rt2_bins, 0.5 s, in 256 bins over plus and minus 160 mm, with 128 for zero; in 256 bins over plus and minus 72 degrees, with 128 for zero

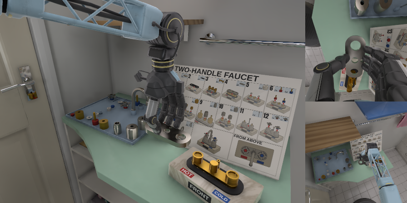R 673 -107 951, 5 1 -100, 100 -3 5, 36, tips 0 -31 176, 30 29 178, 0 29 179, -30 29 178. Camera 249 -393 1250, 72 56 -40, 61 -79 -1

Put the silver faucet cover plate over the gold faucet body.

0 119 37 129 128 132 117 219 128 128 128 128 128 128 128 128 128 128 128 128
